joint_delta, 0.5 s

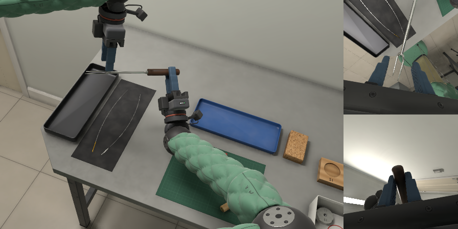R joints -52 116 24 109 110 65 89, 835 -465 252, 82 29 49, 37 36 -85, 18. L joints 110 -7 -96 59 -56 103 5, 762 -296 322, -27 7 -96, -86 -46 21, 44. Torso joints 562. Camera 55 -527 1018, 63 3 -78, 16 -98 9

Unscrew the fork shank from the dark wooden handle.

R502498500501500499501482 L571482417603366434532492
